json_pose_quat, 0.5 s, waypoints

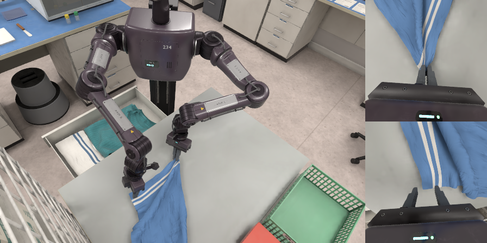R 613 -75 826, 16 -13 -98, 84 53 7, 44. L 434 104 816, 35 -8 -93, -50 -86 -12, 4. Base. Camera 985 83 1816, -61 4 -79, -3 100 7
{"right": {"position": [0.613, -0.075, 0.826], "rotation": [0.102, 0.482, 0.870, -0.019], "gripper": 0.044}, "left": {"position": [0.434, 0.104, 0.816], "rotation": [0.010, -0.947, 0.265, -0.183], "gripper": 0.004}, "base": [0.000, 0.000, 0.000]}

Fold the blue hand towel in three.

{"right": {"position": [0.614, -0.072, 0.796], "rotation": [0.095, 0.478, 0.873, -0.013]}, "left": {"rotation": [0.010, -0.947, 0.266, -0.182], "gripper": 0.000}, "base": [0.000, 0.000, 0.001]}
